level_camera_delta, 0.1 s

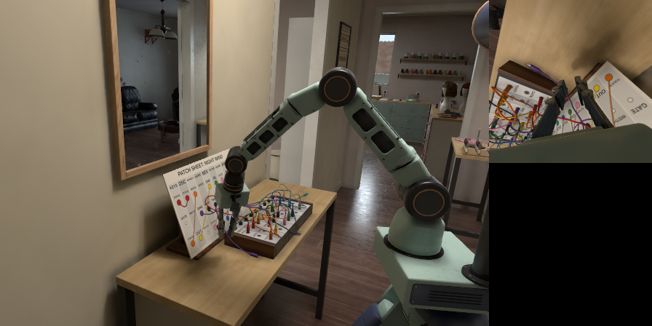R -43 544 1056, -11 96 25, -92 -1 -39, 24. Base. Camera 1450, 1 28 96, 100 -3 0

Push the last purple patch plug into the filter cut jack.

R501501506501495497496 B500500500
